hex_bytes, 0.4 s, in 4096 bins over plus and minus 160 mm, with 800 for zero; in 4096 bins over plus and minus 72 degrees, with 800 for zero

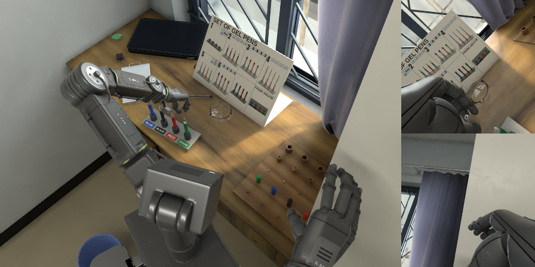R 123 525 249, 10 42 90, 57 -76 29, 81, tips 13 -10 103, 18 89 104, 3 90 105, -11 90 102, -24 88 86. L -156 1091 871, 0 100 -1, -80 0 -61, 9, tips 12 -28 104, 20 -49 105, 5 -49 105, -8 -34 54, -18 -33 49. Base. Camera 2165, -7 82 57, 100 8 0

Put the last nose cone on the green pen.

7FD7FF7FC80080080000080080080080080080080080080080080080080080080080880085F8047F653FEB9800800800800800800800800800800800800800800800800800800
